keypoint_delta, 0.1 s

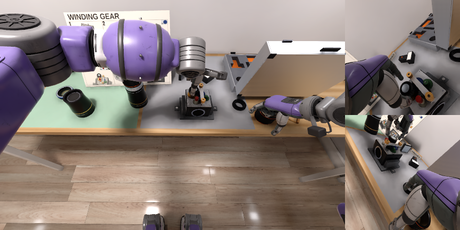R 320 441 260, 0 100 0, -49 1 87, 59, tips 15 -4 124, 15 97 125, 7 43 74, -10 40 66. L 83 398 384, 0 100 0, -27 0 -96, 29, tips 15 -17 124, 15 -77 125, 6 -43 74, -10 -40 66. Base. Head 0 57. Camera 524, 0 84 54, 100 0 0

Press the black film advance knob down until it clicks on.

R500500500502500496498500504t500500500m500500500r500500500 L496494486502499505499499497t500501500i500500500m500500500r500500500 B500500500 E500500
